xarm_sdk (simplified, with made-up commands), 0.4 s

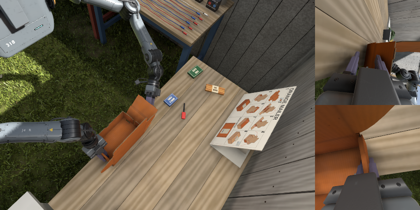R 641 -129 26, 46 0 -89, -1 -100 0, 13. L 641 199 59, 47 -77 -43, 0 -48 88, 48. Base. Camera 893 -192 1025, -21 41 -89, 77 63 10
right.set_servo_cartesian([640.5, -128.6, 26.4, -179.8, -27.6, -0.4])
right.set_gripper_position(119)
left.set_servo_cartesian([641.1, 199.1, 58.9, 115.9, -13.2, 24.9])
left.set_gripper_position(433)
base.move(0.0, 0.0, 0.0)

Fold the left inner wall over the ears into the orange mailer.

right.set_servo_cartesian([637.5, -128.0, 18.5, -179.9, -27.7, -0.2])
right.set_gripper_position(33)
left.set_servo_cartesian([641.3, 151.3, 65.8, 115.9, -13.2, 25.0])
left.set_gripper_position(625)
base.move(0.1, 0.0, 0.0)
